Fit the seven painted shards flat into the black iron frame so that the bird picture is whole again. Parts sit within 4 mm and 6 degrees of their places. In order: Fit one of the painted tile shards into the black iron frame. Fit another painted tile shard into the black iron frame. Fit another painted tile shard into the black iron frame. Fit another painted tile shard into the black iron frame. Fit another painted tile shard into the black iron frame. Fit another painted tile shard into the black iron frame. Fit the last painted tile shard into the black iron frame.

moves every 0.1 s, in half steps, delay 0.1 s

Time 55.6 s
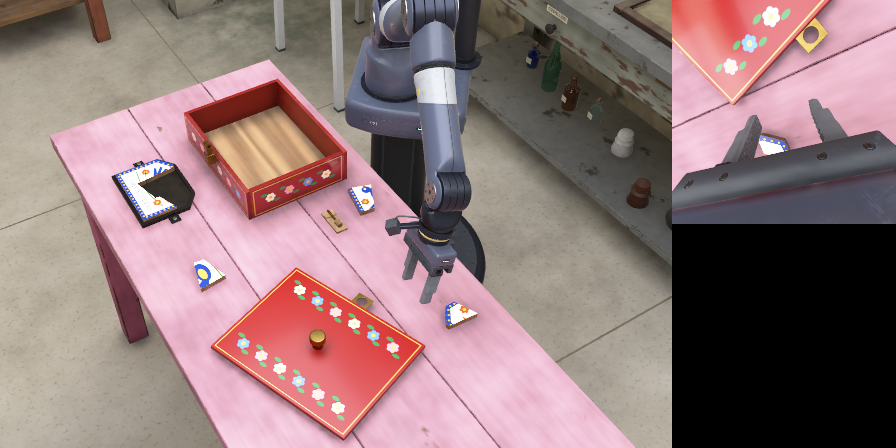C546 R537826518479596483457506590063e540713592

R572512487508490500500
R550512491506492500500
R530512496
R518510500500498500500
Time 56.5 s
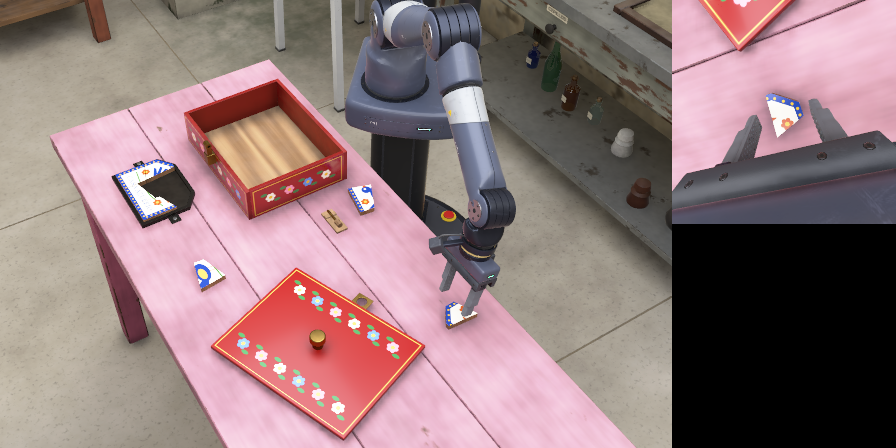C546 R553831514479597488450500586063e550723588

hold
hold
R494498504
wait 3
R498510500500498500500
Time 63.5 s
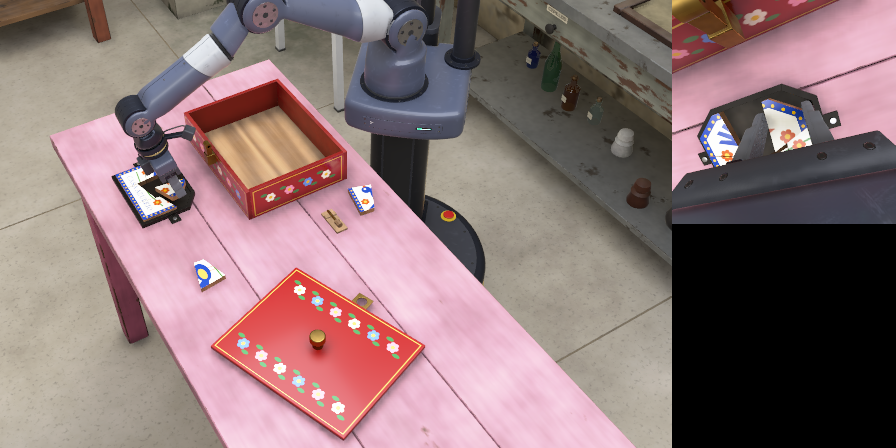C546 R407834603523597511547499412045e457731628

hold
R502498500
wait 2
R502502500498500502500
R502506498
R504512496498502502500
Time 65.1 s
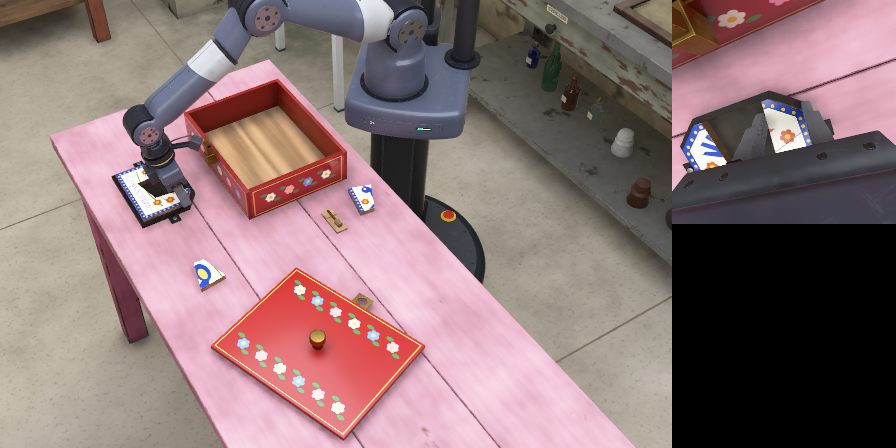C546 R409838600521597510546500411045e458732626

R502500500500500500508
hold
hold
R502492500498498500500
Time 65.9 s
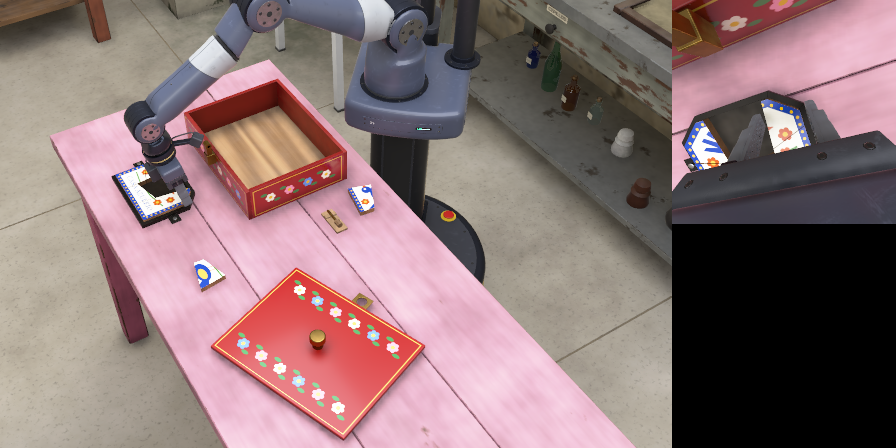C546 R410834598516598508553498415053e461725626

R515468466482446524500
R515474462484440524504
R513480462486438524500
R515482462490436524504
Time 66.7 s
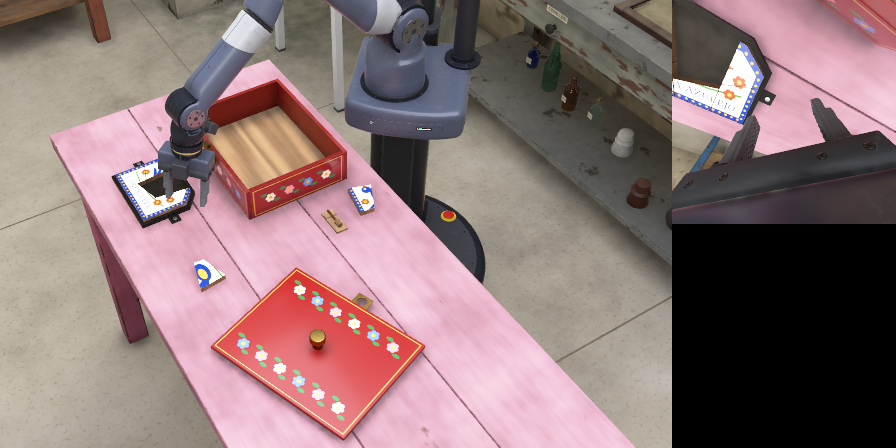C546 R415826584487599490598511483068e473710625

R515494466504434514500
R513494464508432514504
R513494464508432512500
R513496464510432510503
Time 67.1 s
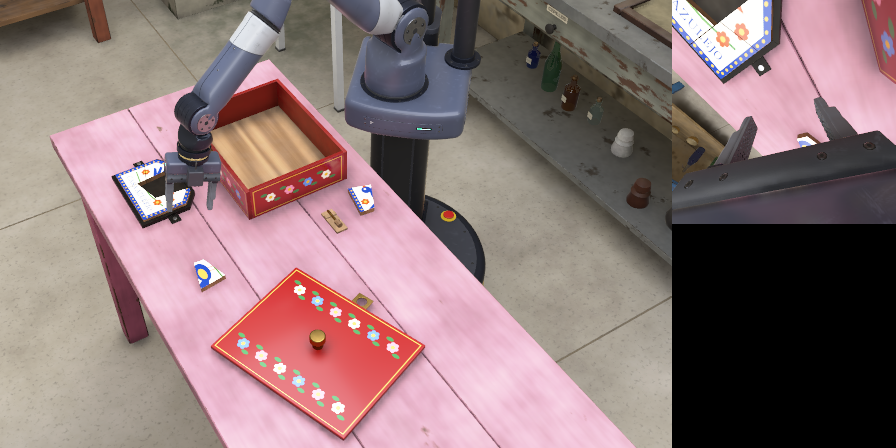C546 R418825576483597485592521532076e476709622

R515498466510434510500
R515500466510434510504
R515498464512432508500
R513500464512434504504
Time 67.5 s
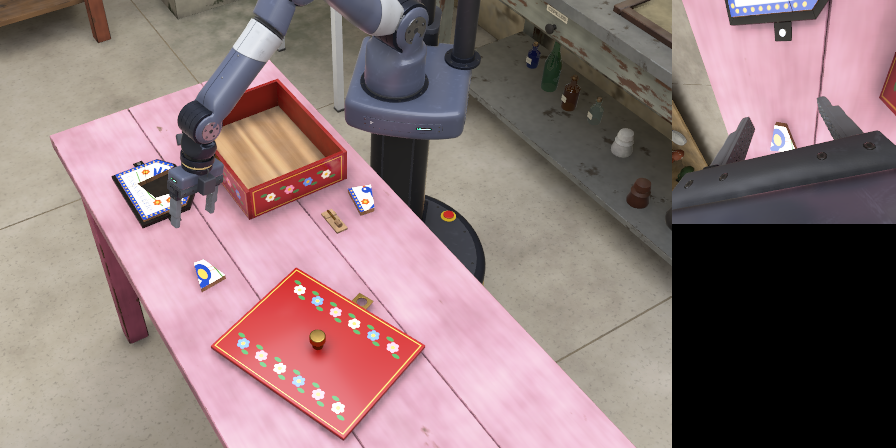C546 R420824568483597484562523575083e478711618

R515500464514434502500
R515502464514434500500
R515502460514434498500
R517506460516434494500
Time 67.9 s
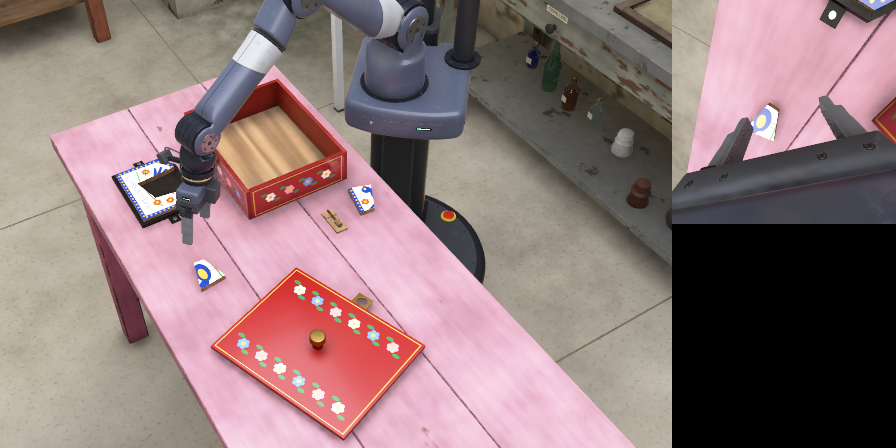C546 R423825560489599487518515597087e478715614

R517508460516436490500
R515510462514442490500
R515512464514450488500
R512514472512458490500
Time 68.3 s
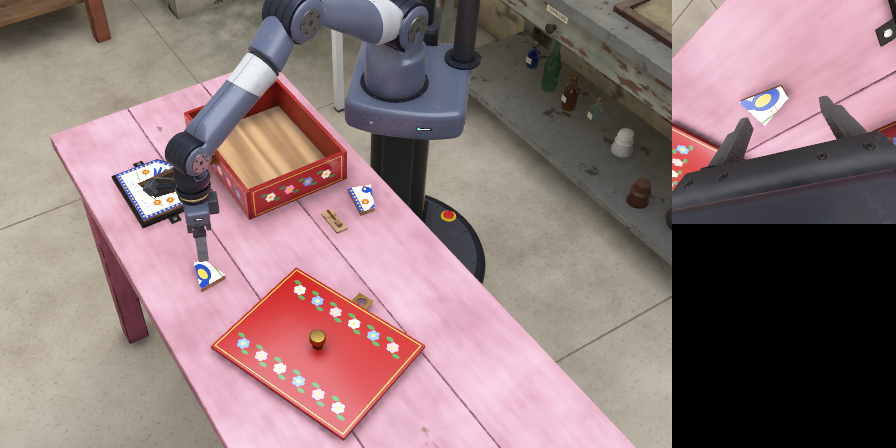C546 R426827551500600496472504596087e477726606

R508514478508470492500
R506512486504480494500
R504512492502488496500
R502510496
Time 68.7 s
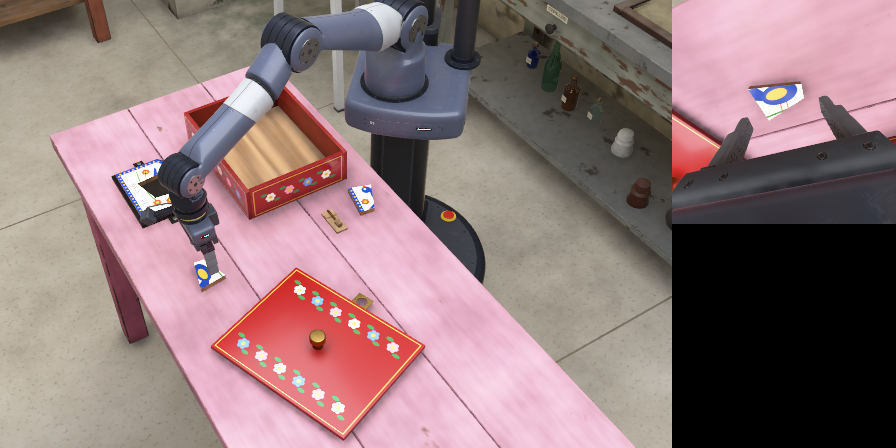C546 R428830545506600504450500586087e475737601

R502506500
R502500500500500500500
hold
hold
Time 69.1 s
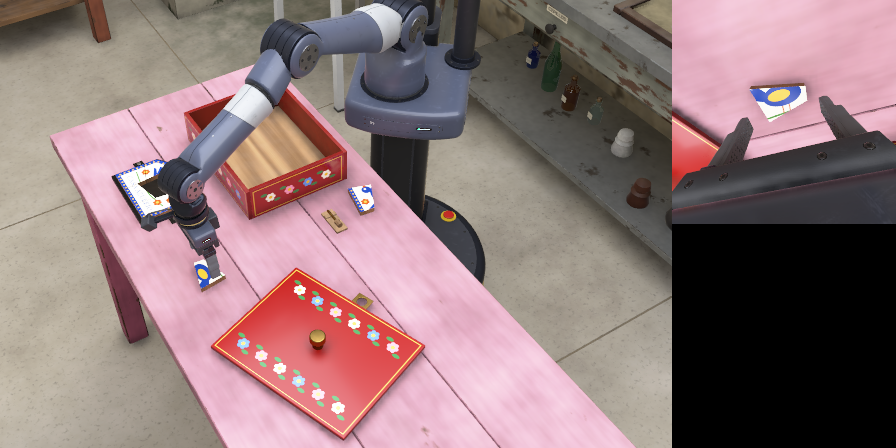C546 R428831545507600505447500585087e475739600

hold
hold
R502510504
R502522504500498498500
R502528502
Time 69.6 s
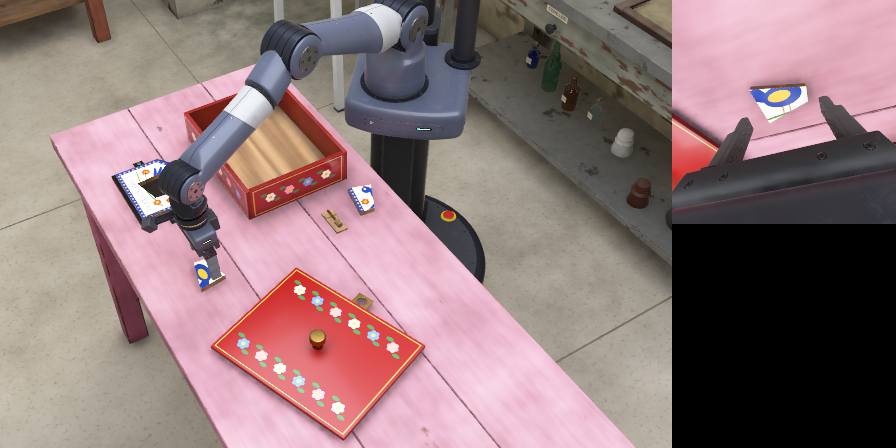C546 R428833545507600505447500585087e475740600

R502526502500498500494
R502522502
R502516502500500500494
R500508502
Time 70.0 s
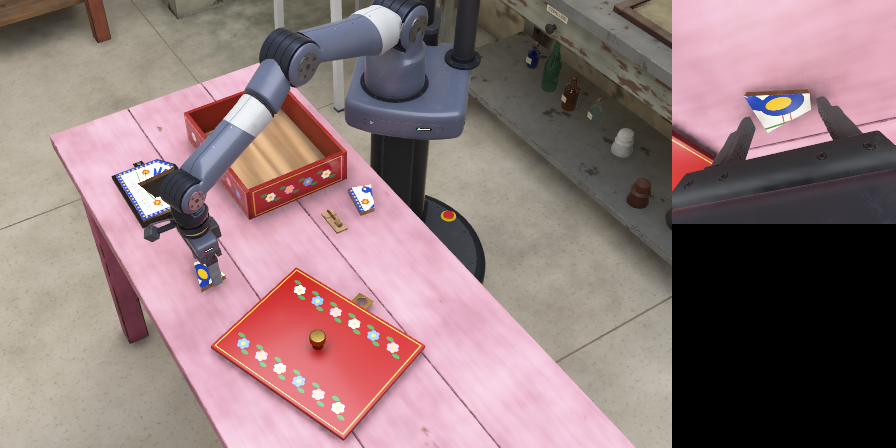C546 R428839545508600505446500584077e474744599

R500502500
hold
R502500502
R502500502500500500460
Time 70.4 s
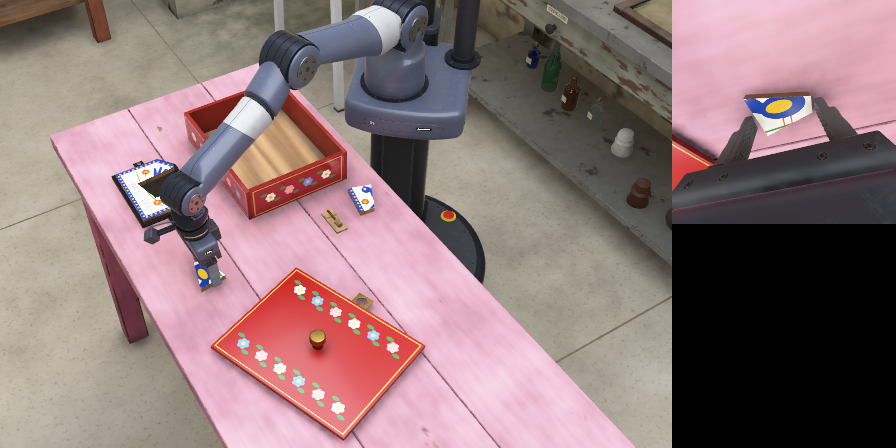C546 R428840545508600505446500584075e474745599

R500498502500500500460
R500498502500500500490
R502498502500500500490
R502498502498500500490
hold
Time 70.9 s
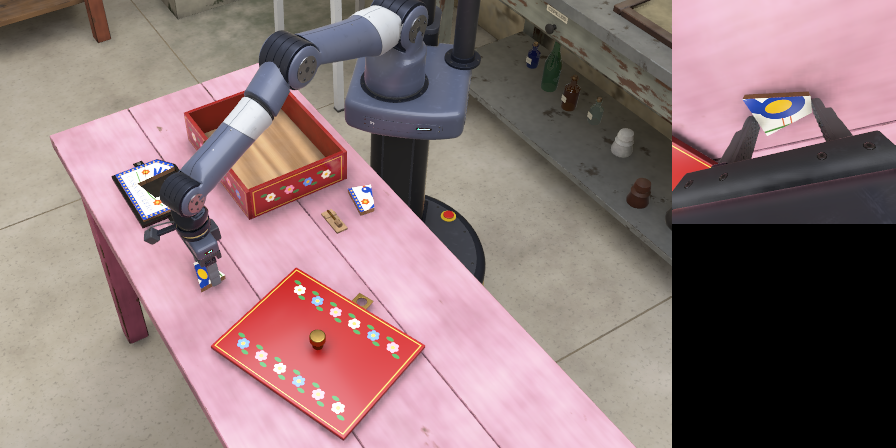C546 R428840545508600505446500584068e474745599

hold
hold
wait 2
R500484504500502502500
R496470510500506502500
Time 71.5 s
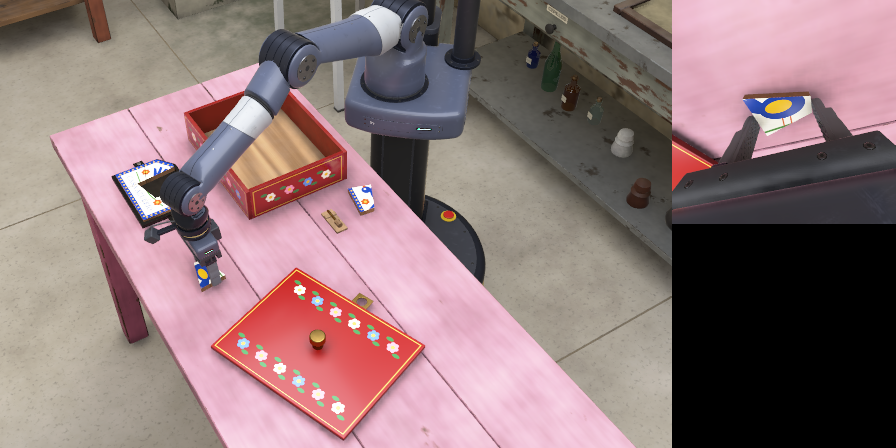C546 R428840545508600505446500584068e474745599

R488456522500524502500
R481456538500544504500
R475460548500558504500
R473468554502566504500
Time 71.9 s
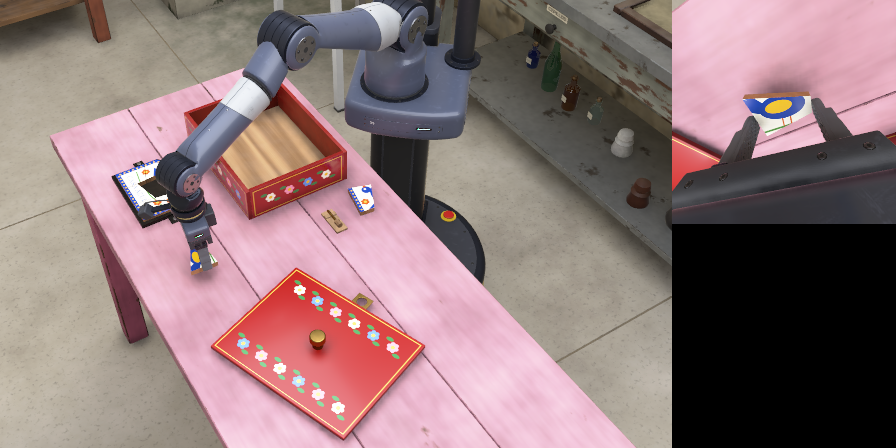C546 R425830552506600503473499596068e473733605

R473476554502570502500
R475482550502570502500
R475486548502568504500
R475488548502568504500
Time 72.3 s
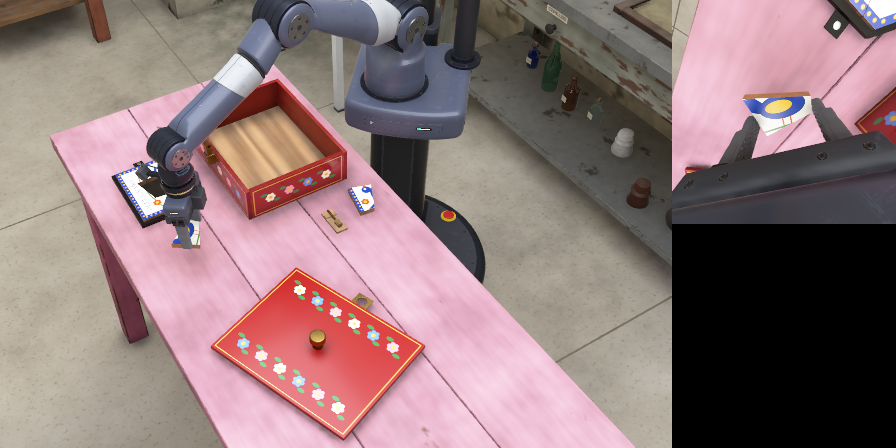C546 R419827562505600501519498598068e472728610

R477490546500568504500
R477492546500570504500
R479494544498568504500
R477496544498568504500
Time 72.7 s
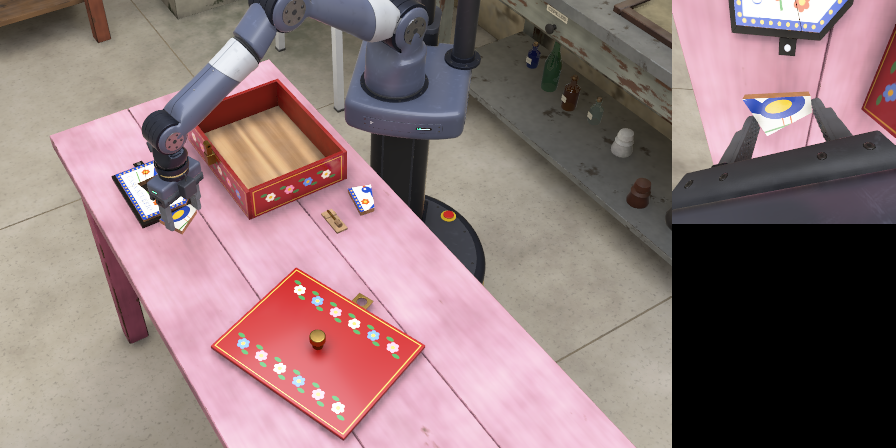C546 R414825571502600499566499575068e470723616

R477496544498570502500
R479496542498568502500
R479498544498570502500
R479500544496570502500
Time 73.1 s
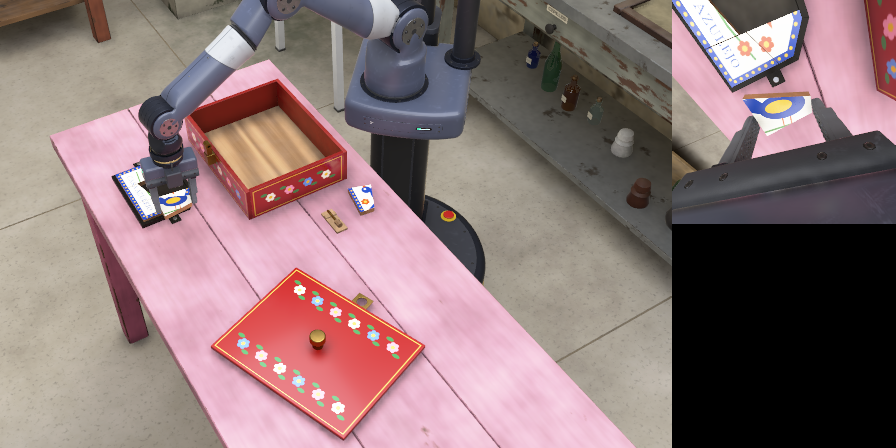C546 R409825580499600497594502533068e468719621

R477502546496570502500
R477500546496568502500
R475502548496570502500
R475504548494568502500
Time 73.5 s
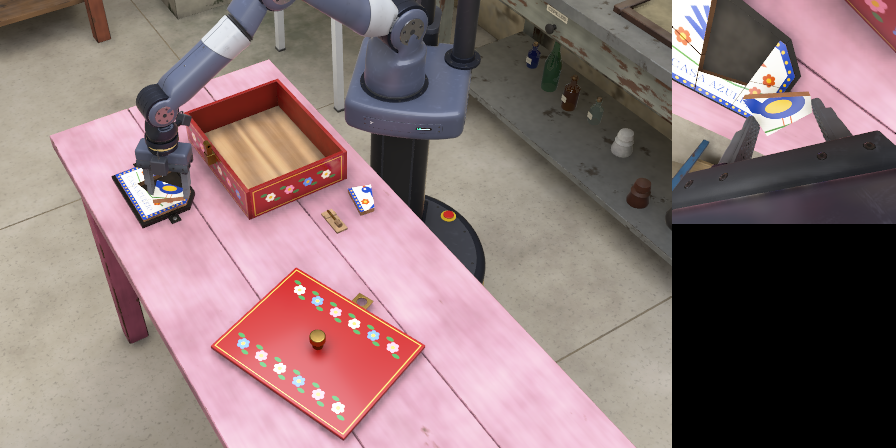C546 R404826590496600496598503480068e466717626

R475508550494568502500
R475510548496564500500
R477514548496560500500
R477516546496554500500
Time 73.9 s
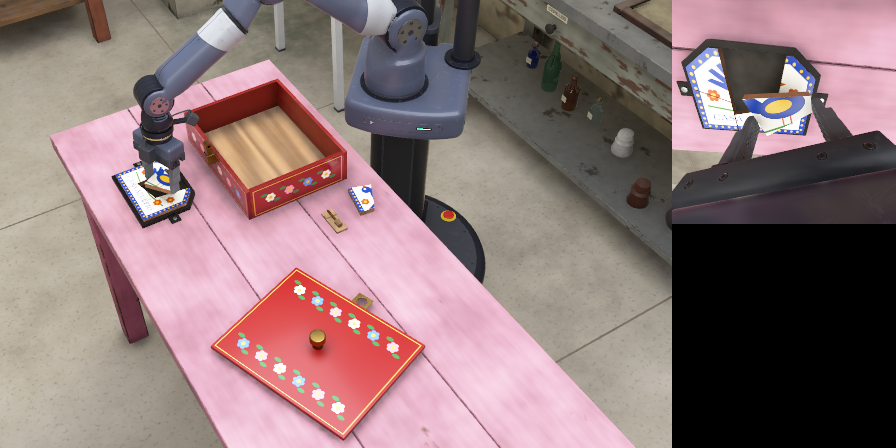C546 R399828601493600495576502435068e464717632

R481516538496542500500
R484518530498532500500
R492520520498522500500
R496518512500514500500
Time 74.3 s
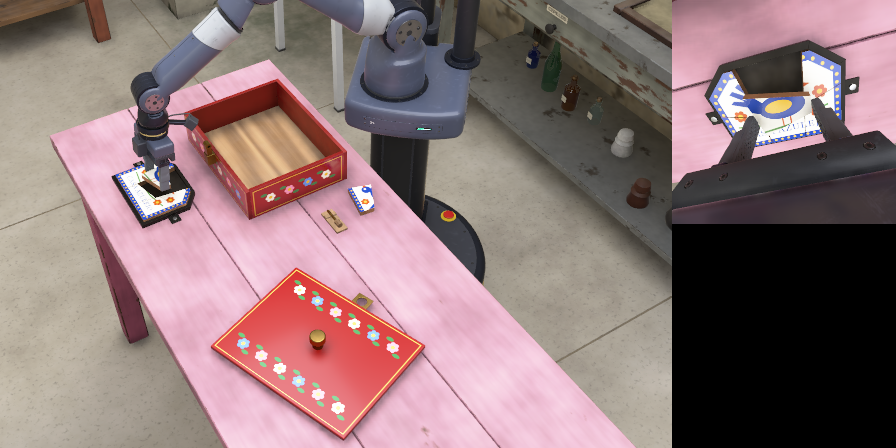C546 R395832608491600495554501416068e460719636

R500510506500506500500
R500504502
hold
hold
